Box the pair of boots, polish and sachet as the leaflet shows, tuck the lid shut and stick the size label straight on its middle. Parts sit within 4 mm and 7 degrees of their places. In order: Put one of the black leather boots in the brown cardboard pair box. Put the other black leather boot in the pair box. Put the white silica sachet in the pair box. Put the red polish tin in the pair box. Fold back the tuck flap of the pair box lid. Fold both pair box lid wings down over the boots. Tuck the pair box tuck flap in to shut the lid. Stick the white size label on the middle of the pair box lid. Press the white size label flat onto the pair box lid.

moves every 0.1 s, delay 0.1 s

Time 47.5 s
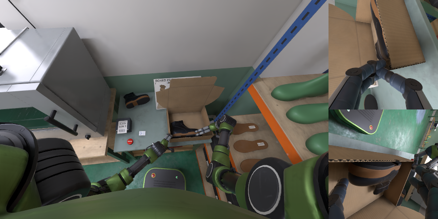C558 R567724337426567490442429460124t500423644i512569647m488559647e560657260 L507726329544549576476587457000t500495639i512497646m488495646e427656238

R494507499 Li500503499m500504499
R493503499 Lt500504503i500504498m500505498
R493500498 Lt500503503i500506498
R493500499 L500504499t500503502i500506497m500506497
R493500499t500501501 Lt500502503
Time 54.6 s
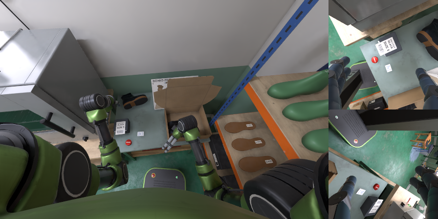C558 R505691305450576460463439430110t500436651i512569647m488559647e558658237 L416664345482598502538505593126t500573645i512429646m488429647e442658260

B505474435
B505472428
B505471426
B504472427
B504473432
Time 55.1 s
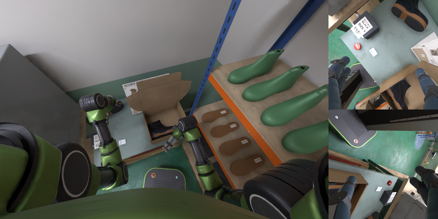C559 R504691305449576459463438430110t500436651i512569647m488559647e555658236 L415664344481598502538505593126t500573645i512429646m488429647e440658259

B504477440
B504481452
B503487465
B501492481
hold
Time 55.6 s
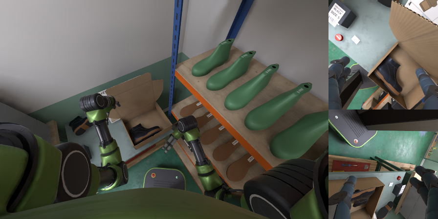C559 R503691305449576460464438430110t500436651i512569647m488559647e554658237 L415663344481598502538505593126t500573645i512429646m488429647e439658259

hold
hold
hold
hold
hold
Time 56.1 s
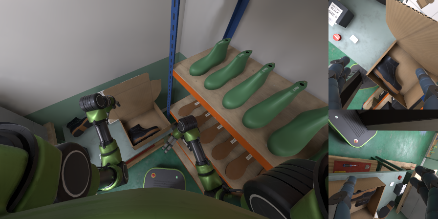C558 R504691305449576460463439430110t500436651i512569647m488559647e557658237 L415664344482598502538505593126t500573645i512429646m488429647e441658260

L502499499
hold
hold
hold
hold
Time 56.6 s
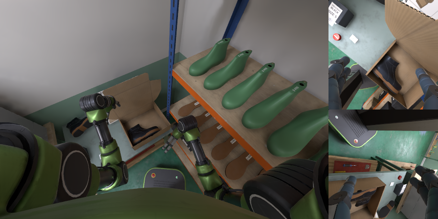C559 R504691305449576460463438430110t500436651i512569647m488559647e556658237 L415664344481598502538505593126t500573645i512429646m488429647e440658259

hold
hold
R501501499 L501500499
R500504499e500505500 L500504499e500505500
R500510499e500510500 L500510498e500510500
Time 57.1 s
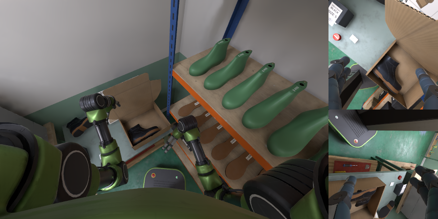C559 R504691305449576460463438430110t500436651i512569647m488559647e556658237 L415664344481598502538505593126t500573645i512429646m488429647e440658259

R500516499e500518500 L500516498e500517501
R500522499e500523500 L500522499e500523500
R501528499e500526500 L501528499e500526499
R501532499e500527499 L501532499e501528497
R501533499e500528499 L501532499e501528497
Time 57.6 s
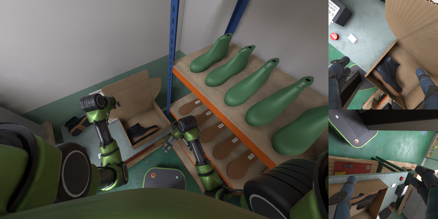C559 R504691305449576460463438430110t500436651i512569647m488559647e556658237 L415664344481598502538505593126t500573645i512429646m488429647e441658259

R500530498e500528499 L500530499e500528499
R500528498e500528500 L500528499e500528500
R500528499e500528500 L500527499e500528500
R500527499e500528500 L500526499e500528501
R500527499e500528500 L501527499e500528500
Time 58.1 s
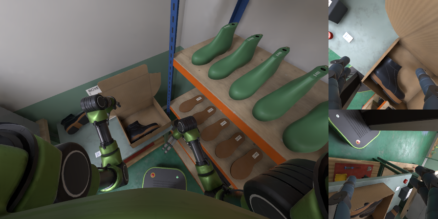C559 R504692305449576460463438430110t500436651i512569647m488559647e556658237 L415666344481598502538505593126t500573645i512429646m488429647e441658259

R500527499e500528500 L501527499e500528500
R501527499e500528500 L501527499e500528500
R501528499e500528500 L500527498e500528500
R501528499e500528500 L500527499e500528500
R500527499e500528501 L500526499e500528501
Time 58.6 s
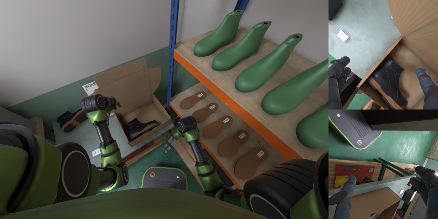C559 R504693305449576460463438430110t500436651i512569647m488559647e556658237 L415666344481598502538505593126t500573645i512429646m488429647e441658258

R500526499e500528501 L500526499e500528501
R500527499e500528500 L500527499e500528500
R500527499e500528500 L500527499e500528500
R500527499e500528500 L501527499e500528500
R500527499e500528500 L501527499e500528500
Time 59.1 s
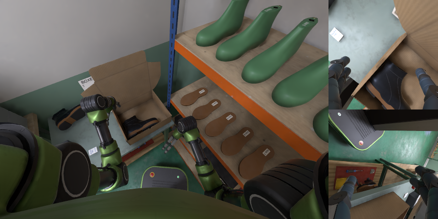C559 R504692305449576460463438430110t500436651i512569647m488559647e556658237 L415665344481598502538505593126t500573645i512429646m488429647e441658259

R501527499e500528500 L501527499e500528500
R501527499e500528501 L500526499e500528501
R501524499e500528501 L500523499e499528503
R500519499e499526502 L500518499e499525504
R500512499e499518502 L500512499e499518504
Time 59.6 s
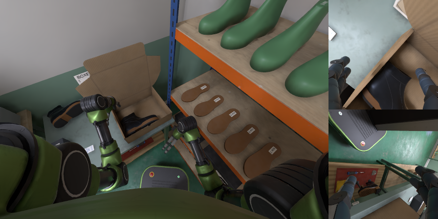C559 R504692305449576459463438430110t500436651i512569647m488559647e556658237 L415665344481598502538505593126t500573645i512429646m488429647e441658259

hold
hold
hold
hold
L483492488501495498500
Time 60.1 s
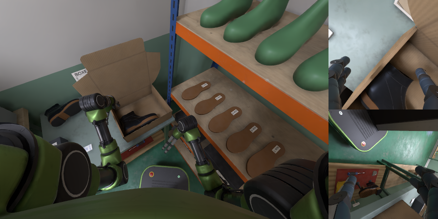C559 R504691305449576460463438430110t500436651i512569647m488559647e556658237 L415664344481598502538505593126t500573645i512429646m488429647e440658260

L464484477501490497500
L447481468500485495500
L440483466498484495500
L437488468497483495500
L435491472496482496500
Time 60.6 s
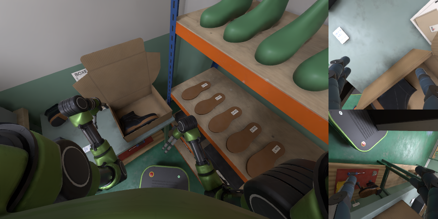C559 R504691305449576460463438430110t500436651i512569647m488559647e556658237 L399658335487599500523503597126t500573645i512429646m488429647e438658261

L432495482495482496500
L431497493495482496500
L431500507494482496500
L432501519493483496500
L435501529493483495500
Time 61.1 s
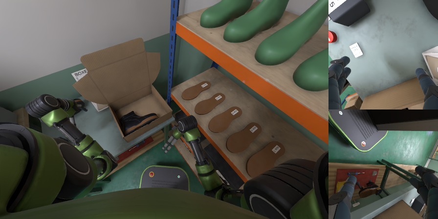C559 R504691305449576460463438430110t500436651i512569647m488559647e556658237 L372657331495599491499509600126t500573645i512429646m488429647e425655270

L437501536494484496500
L440501540494484496500
L442501542495484496500
L443502544495484496500
L444503546495484497500
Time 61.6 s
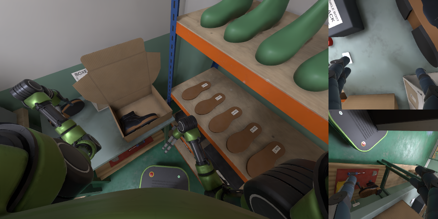C559 R504691305449576460463438430110t500436651i512569647m488559647e556658237 L347658345506598482478519596126t500573645i512429646m488429647e405643286

L445505547495483497500
L448507547495483497500
L455509541496484498500
L464511535496486499500
L470512529497487500500
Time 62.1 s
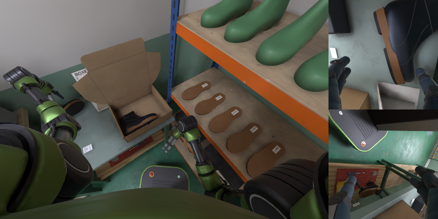C559 R504691305449576460463438430110t500436651i512569647m488559647e556658237 L326661363517596476458529586126t500573645i512429646m488429647e388621302

L478515523498489501500
L487523514499492502500
L495526506500495502500
L500520501
hold
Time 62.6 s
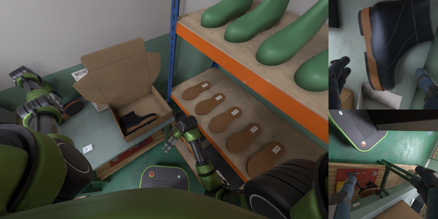C559 R504691305449576460463438430110t500436651i512569647m488559647e556658236 L318669370520595475447532579126t500573645i512429646m488429647e380601311

hold
hold
hold
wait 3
L503498499
hold
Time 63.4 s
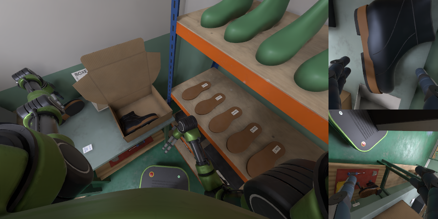C559 R504691305449576460463438430110t500436651i512569647m488559647e556658237 L318671370520595476447531579126t500573645i512429646m488429647e380601311

hold
L502498498
hold
hold
L502506496
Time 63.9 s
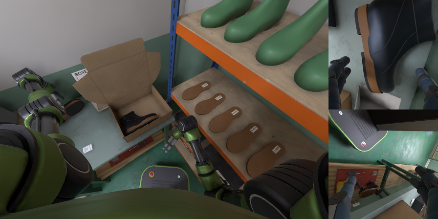C559 R504691305449576460463438430110t500436651i512569647m488559647e556658237 L319671370520595476447531579126t500573645i512429646m488429647e380602311

L504514493
L505521491500499500500
L505522490
L505521491
L505519492
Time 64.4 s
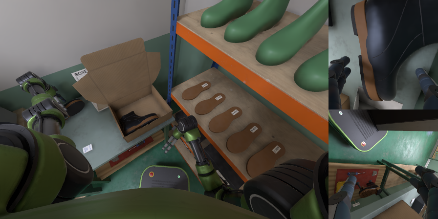C559 R504691305449576460463438430110t500436651i512569647m488559647e556658237 L319677368520595476446531578126t500573645i512429646m488429647e381605309

L505517494
L504515495
L504513496
L503511497
L502507498
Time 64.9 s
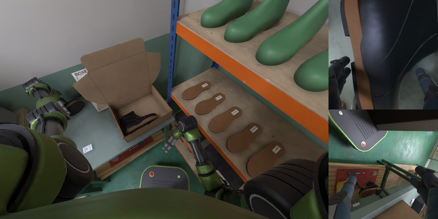C559 R504691305449576460463438430110t500436651i512569647m488559647e556658237 L321684366520595476446531578126t500573645i512429646m488429647e382608308

hold
hold
hold
hold
Lt500491500i500509500m500508500
Lt500487500i500512500m500512500
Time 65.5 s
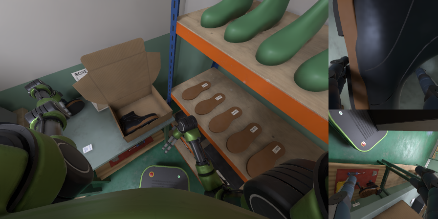C559 R504691305449576460463438430110t500436651i512569647m488559647e556658237 L321686366520595476446531578126t500572645i512429646m488429647e382607309

Lt500488500i500512500m500511500
Lt500489500m500510500
Lt500488500i500497500m500511500
Lt500492500m500511499
Lt500502500m500511499
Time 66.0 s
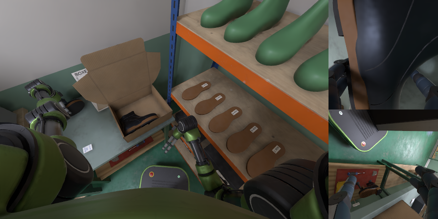C559 R504691305449576460463438430110t500436651i512569647m488559647e556658237 L321686366520595476446531578096t500556645i512438646m488447647e382608308

L502498498t500494500i500509501m500501500
Lt500481500i500520502m500508501
Lt500468497i500527501m500517500
Lt500466497i500525501m500522500
hold
Li500522501
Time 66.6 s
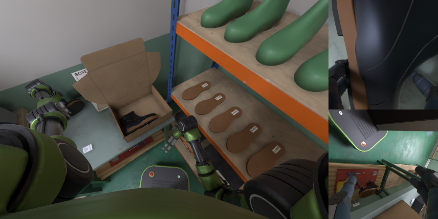C559 R504691305449576460463438430110t500436651i512569647m488559647e556658236 L321686366520595476446531578090t500554645i512443646m488451647e382608308

hold
Li500521502m500520499
hold
hold
hold
hold
L501497497
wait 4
L502494498
L502490497
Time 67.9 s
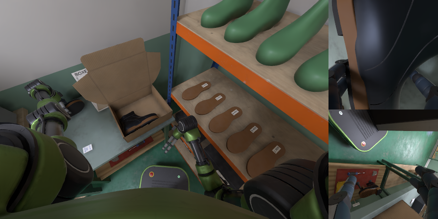C559 R504691305449576460463438430110t500436651i512569647m488559647e557658236 L321686366520595476446531578090t500554645i512443646m488451647e382609308

L503486497
L503484497
L503484497500500501500
L502484497
L502487498
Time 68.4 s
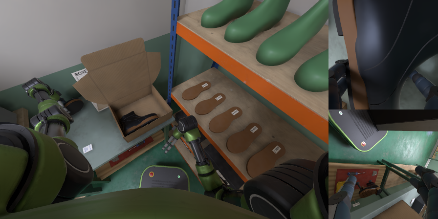C559 R504691305449576460463438430110t500436651i512569647m488559647e557658236 L322683365520595476446531578090t500554645i512443646m488451647e384613306

L501491498
hold
hold
hold
R501498499 L501495499
R501495499e499496502 L501492499e499493501
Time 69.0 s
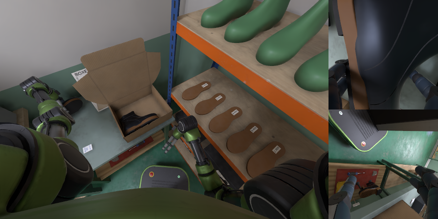C559 R504691305449576460463438430110t500436651i512569647m488559647e557658236 L322680365520595476446531578090t500554645i512443646m488451647e384614306

R501490499e499490502 L501487499e499487501
R501484499e499483501 L501481499e499481501
R501478499e499478501 L501475499e499475501
R501472499e499475502 L501469499e500473501
R501467499e499473503 L502465499e500472501
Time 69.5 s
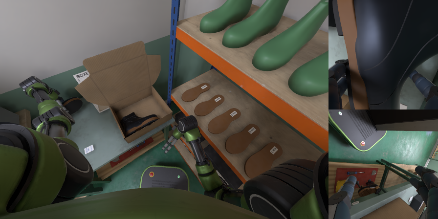C559 R504690305449576459463438430110t500436651i512569647m488559647e557659236 L322680365520595476446531578090t500554645i512443646m488451647e384615306

R501467499e499473503 L502465499e500471501
R501469499e499472502 L502467499e500471501
R501472499e499472502 L501469498e499470501
R501472499e499472501 L501469498e499470501
R501472499e499472501 L501469498e499470501
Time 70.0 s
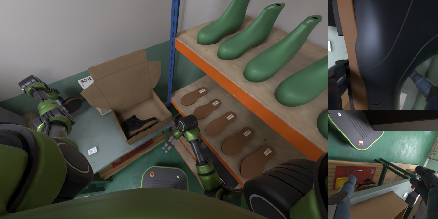C559 R504689305449576460463438430110t500436651i512569647m488559647e556659237 L322679365520595476446531578090t500554645i512443646m488451647e384615306

R501471499e499472502 L501468499e499470501
R501472499e500473501 L501469499e499470501
R501473499e500473501 L501470499e499470502
R501472499e500473501 L501470499e499470501
R501473498e500473501 L501470499e499470501
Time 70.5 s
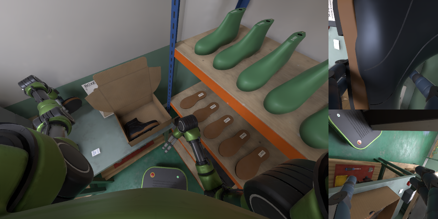C559 R504689305449576460463438430110t500436651i512569647m488559647e556659237 L322678365520595476446531578090t500554645i512443646m488451647e384615306

R501473498e500473501 L501471499e499471501
R501473498e500473501 L502471498e499471501
R501472499e499473501 L502470498e499471501
R501472499e499472502 L502469498e499470501
R501472499e499472502 L501468499e499469501
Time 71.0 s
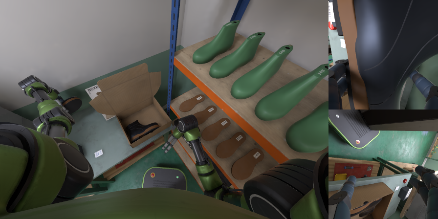C559 R504689305449576460463438430110t500436651i512569647m488559647e557659237 L322679365520595476446531578090t500554645i512443646m488451647e385615306

R502472499e499472502 L501469499e499469501
R502472499e499472501 L501469499e499470501
R501472499e500472501 L502470498e499470501
R501472498e500472501 L502470498e499469501
R501474498e500472501 L502472498e499469502
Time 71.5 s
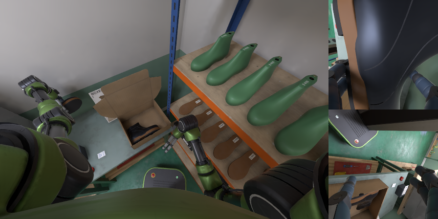C559 R504689305449576460463438430110t500436651i512569647m488559647e556659237 L322679365520595476446531578090t500554645i512443646m488451647e385615305

R501478498e500472500 L501475499e498468502
R501484499e500478500 L501480499e498474502
R501490499
hold
hold
